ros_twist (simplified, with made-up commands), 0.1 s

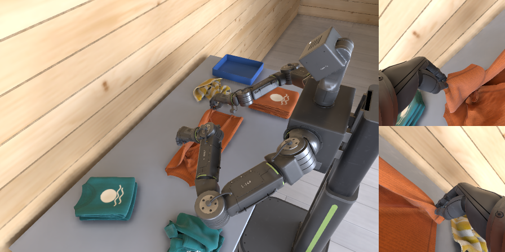R 553 -179 52, 46 0 -89, 89 -1 46, 0, tips 13 31 105, 18 43 106, 8 44 106, -11 39 102, -23 40 92. L 523 169 130, 34 -3 -94, -94 8 -34, 0, tips 12 -32 104, 18 -43 106, 3 -41 107, -10 -38 102, -23 -40 92. Base. Camera 53 843 981, 40 -61 -68, -86 -50 -5

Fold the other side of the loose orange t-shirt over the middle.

right_twist: {linear: {x: -0.026, y: 0.000, z: -0.012}, angular: {x: 0.00, y: -0.17, z: 0.00}}
right_gripper: {position: 0.000}
right_thumb: {thumb_x: 0.000, thumb_y: 0.000, thumb_z: 0.000}
right_index: {index_x: 0.000, index_y: 0.000, index_z: 0.000}
right_middle: {middle_x: 0.000, middle_y: 0.000, middle_z: 0.000}
right_ring: {ring_x: 0.000, ring_y: 0.000, ring_z: 0.000}
right_little: {little_x: 0.000, little_y: 0.000, little_z: 0.000}
left_twist: {linear: {x: -0.087, y: 0.000, z: -0.045}, angular: {x: -0.01, y: -0.13, z: 0.06}}
left_gripper: {position: 0.000}
left_thumb: {thumb_x: 0.000, thumb_y: 0.000, thumb_z: 0.000}
left_index: {index_x: 0.000, index_y: 0.000, index_z: 0.000}
left_middle: {middle_x: 0.000, middle_y: 0.000, middle_z: 0.000}
left_ring: {ring_x: 0.000, ring_y: 0.000, ring_z: 0.000}
left_little: {little_x: 0.000, little_y: 0.000, little_z: 0.000}
cmd_vel: {linear: {x: 0.000, y: 0.000}, angular: {z: 0.00}}
